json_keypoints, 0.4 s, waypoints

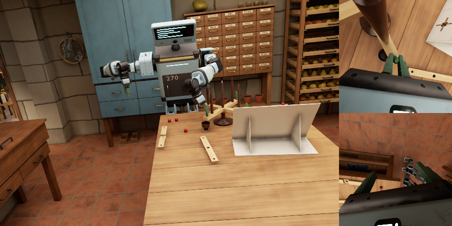R 313 -395 1027, 0 0 -100, -94 -34 0, 110. L 620 160 951, -6 41 -91, 99 14 0, 13. Base. Camera 2177 2 1567, -93 -5 -36, -1 99 -11
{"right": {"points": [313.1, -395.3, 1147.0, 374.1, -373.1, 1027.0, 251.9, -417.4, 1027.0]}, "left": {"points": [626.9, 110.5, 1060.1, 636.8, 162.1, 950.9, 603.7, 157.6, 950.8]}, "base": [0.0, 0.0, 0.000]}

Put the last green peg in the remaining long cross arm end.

{"left": {"points": [626.9, 110.5, 1059.1, 645.1, 163.2, 949.9, 595.2, 156.4, 949.9]}, "base": [0.0, 0.1, 0.000]}
